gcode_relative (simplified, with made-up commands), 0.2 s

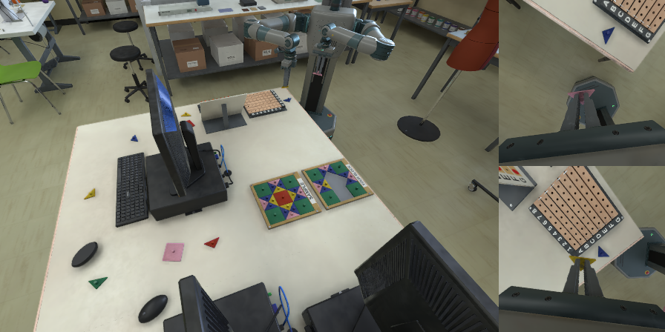R 600 -179 178, 0 0 -100, -98 19 0, 11. L 360 0 178, 0 0 -100, -20 -98 0, 11. Base. Camera 1976 38 959, -61 -21 -76, -32 95 0

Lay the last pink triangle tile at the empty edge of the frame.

T1 G91 G1 X-0.4 Y0.1 Z0.3 A0.0 B0.0 C0.0 S6.9
T2 G91 G1 X-0.4 Y0.1 Z0.2 A0.0 B0.0 C0.0 S6.1
M100 (base) 30.2 10.2 -0.1
